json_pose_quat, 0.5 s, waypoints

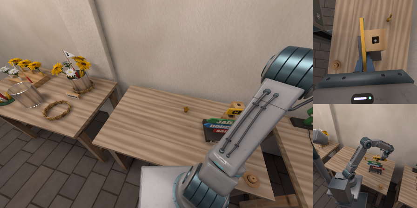R 401 -345 284, 4 38 -92, 99 -10 1, 8. Base. Camera 2 149 804, 66 0 -75, -1 -100 0
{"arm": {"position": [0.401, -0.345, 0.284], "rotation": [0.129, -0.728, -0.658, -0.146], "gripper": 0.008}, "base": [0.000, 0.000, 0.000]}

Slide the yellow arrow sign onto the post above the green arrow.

{"arm": {"position": [0.401, -0.345, 0.278], "rotation": [0.128, -0.727, -0.658, -0.147], "gripper": 0.000}}
